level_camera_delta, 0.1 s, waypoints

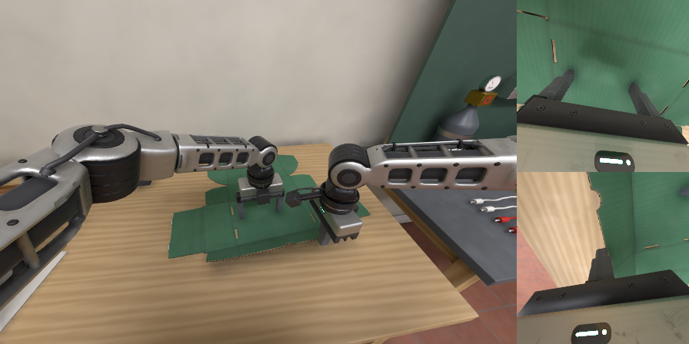R 151 404 261, 1 100 -1, -23 1 97, 0. L 5 453 386, 0 100 1, 98 0 21, 100. Base. Camera 468, 0 62 78, 100 0 0

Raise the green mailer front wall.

R488490552502500501500 L498519500500499499501 B500500501
